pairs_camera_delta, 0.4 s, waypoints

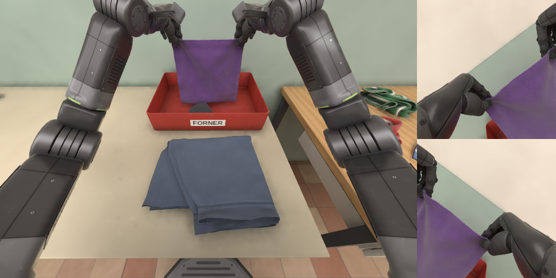R 101 -333 467, -18 11 98, -17 -98 8, 0, tips 16 37 125, 21 52 126, 2 47 125, -13 47 122, -27 49 109. L -103 -332 467, 17 11 98, -17 98 -8, 0, tips 15 -41 124, 21 -51 126, 4 -49 125, -13 -47 121, -28 -49 109. Base. Head 0 34. Camera 398, 0 -66 -75

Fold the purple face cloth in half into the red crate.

R: position x=+0 y=+0 z=+1 rotation rx=-0.1 ry=+0.0 rz=+0.0 thumb thumb_x=+4 thumb_y=+36 thumb_z=-18 index index_x=-2 index_y=-22 index_z=-10 middle middle_x=+3 middle_y=-9 middle_z=-5 ring ring_x=+0 ring_y=+1 ring_z=+0 little little_x=+0 little_y=+1 little_z=+0 | L: position x=+0 y=+0 z=+1 rotation rx=-0.1 ry=+0.0 rz=+0.0 grip=+1 thumb thumb_x=+5 thumb_y=-33 thumb_z=-18 index index_x=-2 index_y=+22 index_z=-10 middle middle_x=+1 middle_y=+9 middle_z=-5 ring ring_x=+0 ring_y=-1 ring_z=+0 little little_x=+0 little_y=+0 little_z=+0 | base forward=+0 left=+0 turn_left=+0.0 | head pan=-0.1 tilt=+0.0
